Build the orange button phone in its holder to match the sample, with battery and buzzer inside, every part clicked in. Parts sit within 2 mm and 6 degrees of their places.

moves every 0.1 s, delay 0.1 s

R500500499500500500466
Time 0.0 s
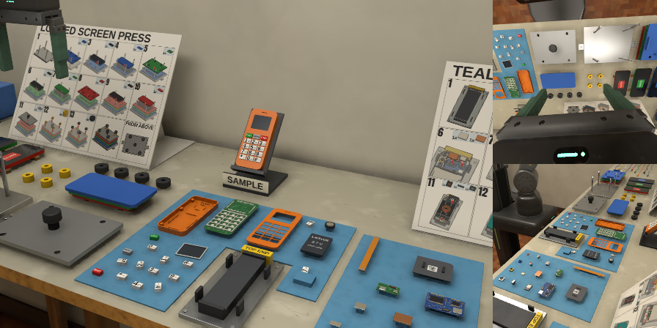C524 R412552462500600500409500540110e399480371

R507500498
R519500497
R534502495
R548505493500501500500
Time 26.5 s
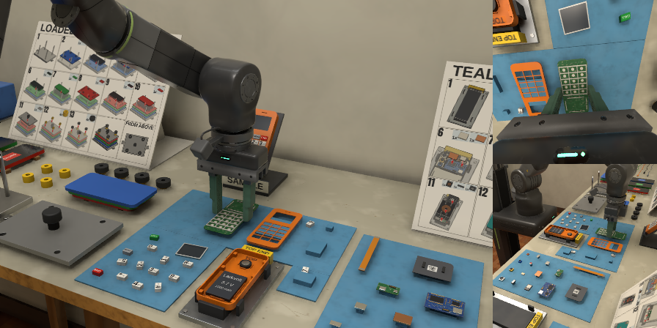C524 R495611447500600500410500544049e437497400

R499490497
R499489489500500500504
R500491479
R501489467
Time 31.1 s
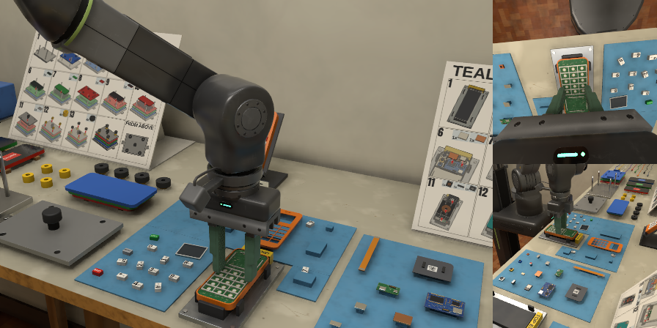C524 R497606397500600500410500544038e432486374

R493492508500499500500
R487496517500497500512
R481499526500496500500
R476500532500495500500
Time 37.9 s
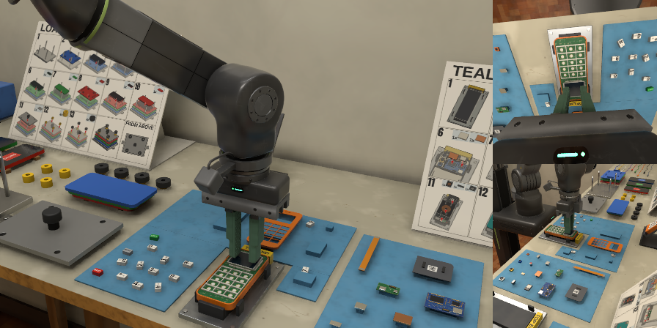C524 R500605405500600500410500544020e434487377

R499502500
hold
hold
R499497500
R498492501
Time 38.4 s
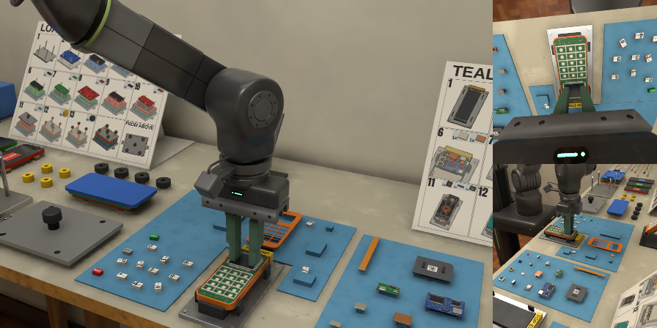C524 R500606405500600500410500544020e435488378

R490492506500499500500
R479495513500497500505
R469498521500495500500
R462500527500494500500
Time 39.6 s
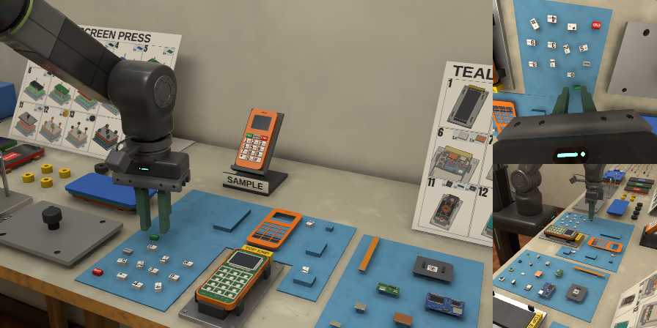C524 R463609431500600500403500525022e418485383

hold
R500499499
hold
hold
R500506500500499500500
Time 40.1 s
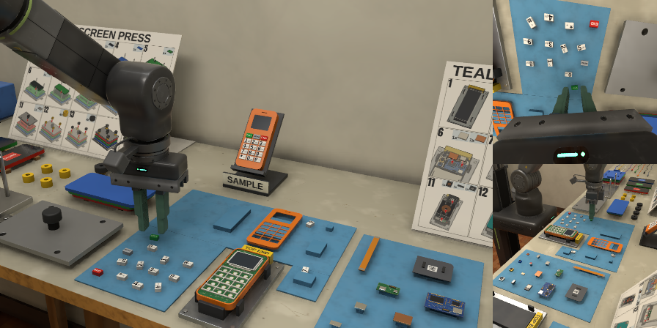C524 R463609431500600500403500525022e418485384

R500511500
R500508500
R499503499
hold
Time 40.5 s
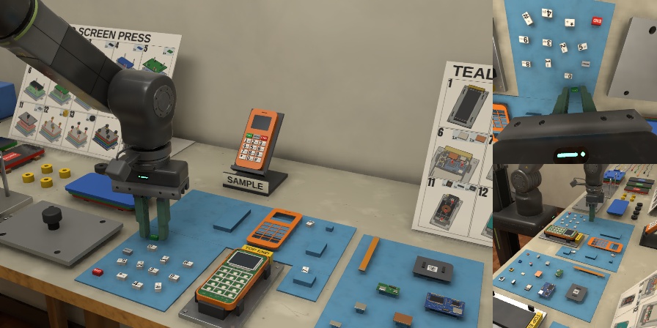C524 R463612431500600500403500524022e419486386

hold
R500499500500500500489
hold
hold
hold
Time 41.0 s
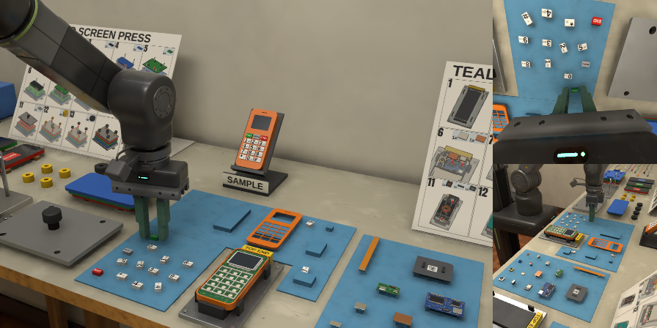C524 R463612431500600500403500524022e419486386

hold
hold
R499499499500500500493
R499495499500500500493
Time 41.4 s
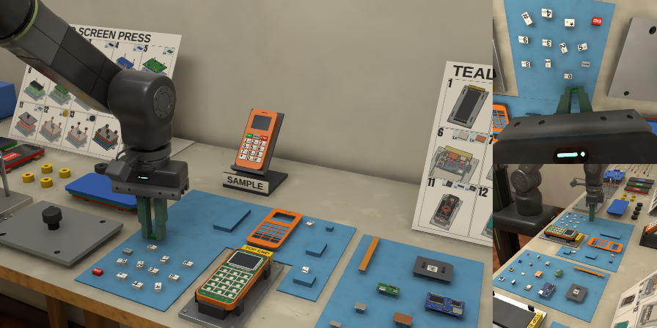C524 R463612431500600500403500524013e419486386

R501490498500500500494
R508489491500502500500
R516490483500503500500
R524490474500505500500
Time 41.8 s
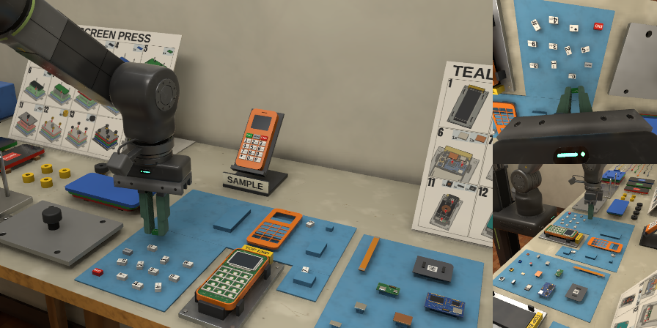C524 R466609428500600500403500526013e418485383

R530489468500506499500
R533490465500507499500
R533492465499507500500
R533494465499507500500
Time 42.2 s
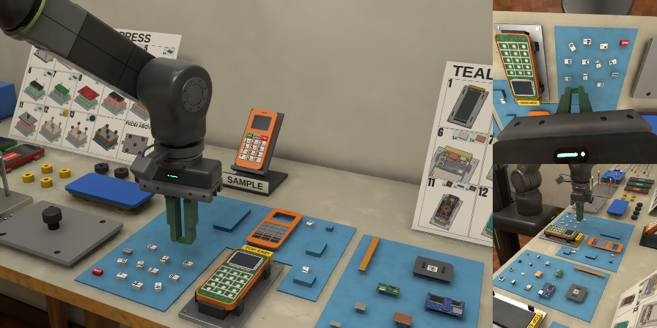C524 R479604415500600501406499535013e421484377

R532496467499506499500
R526499472499505499500
R519501479500504500500
R510500489
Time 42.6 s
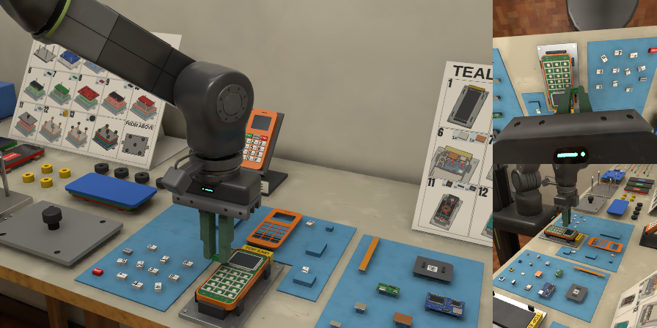C524 R492603402500600500410500543013e427484373

hold
R499500499499500499500
hold
R499499500
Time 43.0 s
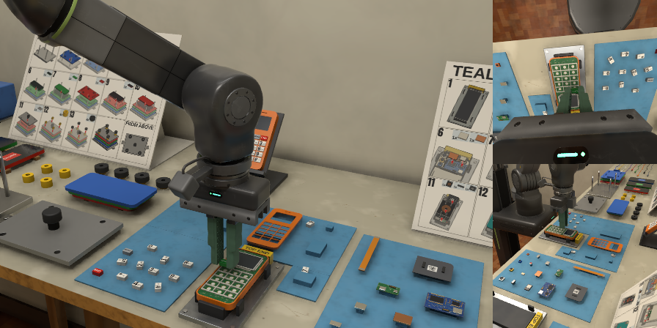C524 R493603400500600500410500544013e428484373

R499499500
R499501500
R499504500
R499507500
R499509500
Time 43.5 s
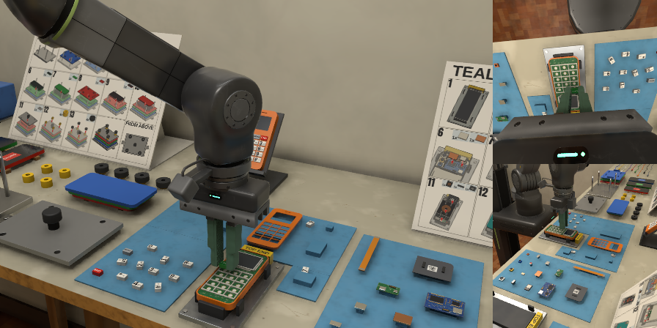C524 R493605400500600500410500544013e429485373

R499506500
R499504499
hold
hold
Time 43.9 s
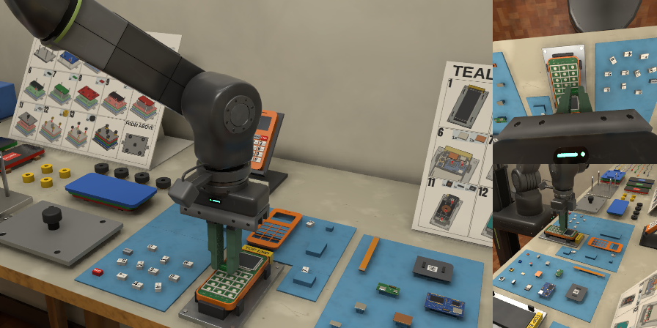C524 R493606400500600500410500544013e430485374

R499502499500500500515
R499501499500500500505
hold
hold
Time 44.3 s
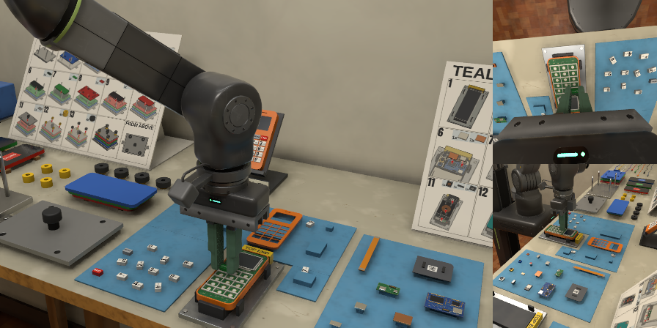C524 R493606400500600501410500544017e429485374

hold
hold
hold
R499499500
R499494500
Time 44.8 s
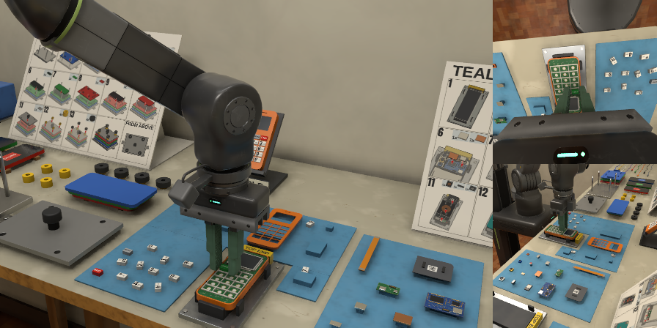C524 R493606400500600500410500544018e430485374

R497489500
R487491502
R474496504500500500504
R461499506
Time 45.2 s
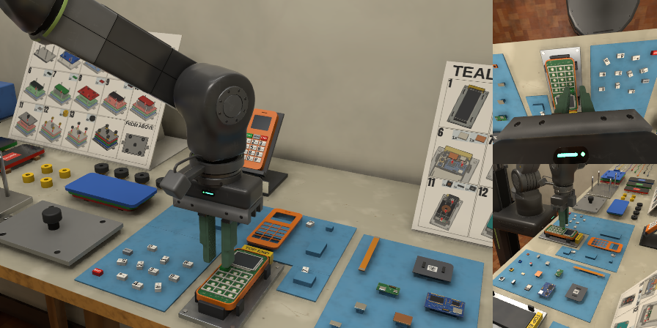C524 R490603400501600500410500544018e426484372

R452501506
R448503507
R447505507500501501500
R447508508
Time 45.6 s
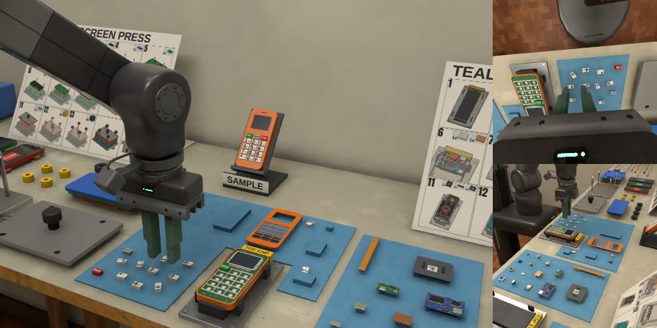C524 R469604403501600500410501544022e415481368

R449510507
R457510506
R468509504
R483505502
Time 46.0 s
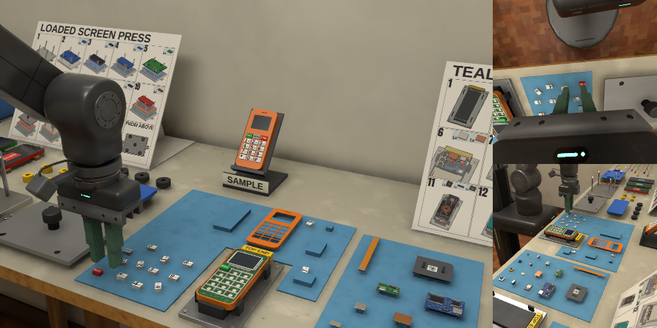C524 R449608406501600500410501544022e406479364

hold
hold
hold
hold
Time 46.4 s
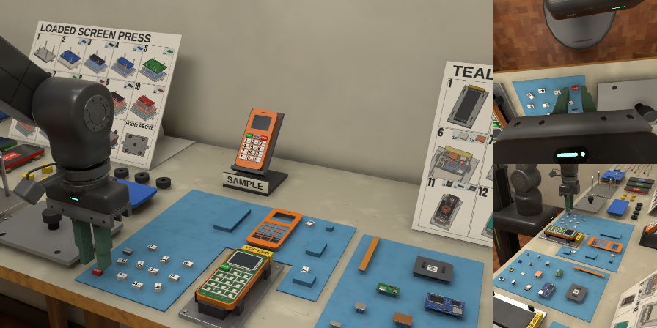C524 R446609406500600500410500544022e405479363

hold
R500500501
R500501501
hold
R500500500
hold
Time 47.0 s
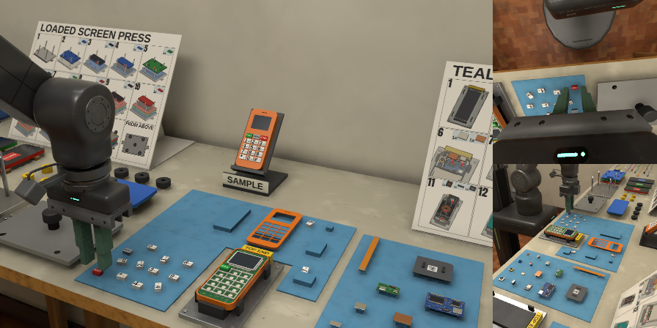C524 R446609407500600500410500544022e406479364

hold
R500506500
R500511499
R500508500
R500503500
hold
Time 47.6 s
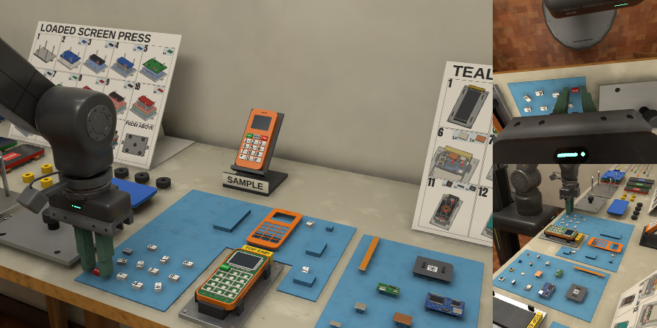C524 R447612407500600500410500544022e407480367

hold
R499500499500500500489
hold
R500499500
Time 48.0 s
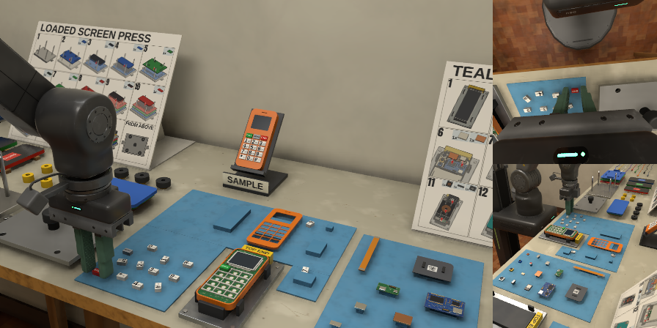C524 R446613407500600500410500544022e408480367

hold
R500499500500500500494
R500495500
R501491499
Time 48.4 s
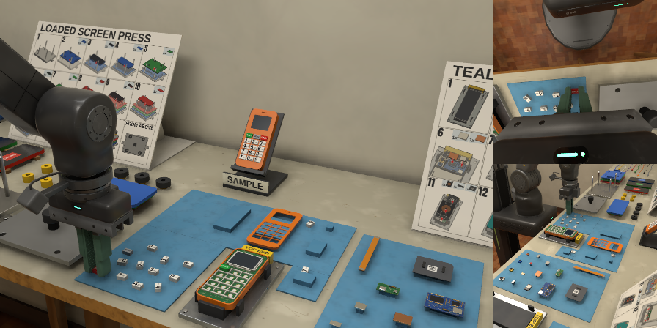C524 R447611407500600500410500544013e407480366

R511490497
R523491496
R535491494
R544490492
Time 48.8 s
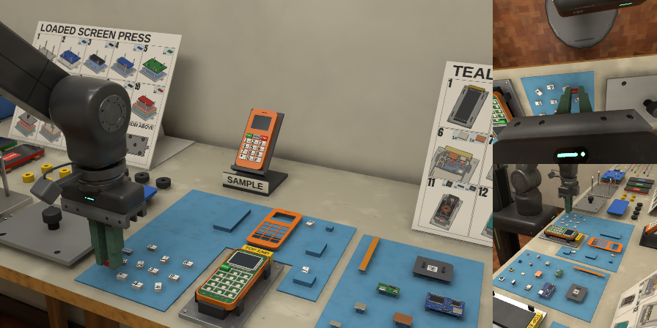C524 R453608405499600500410499544013e407479365

R548490490
R549491490
R548493490
R548495491
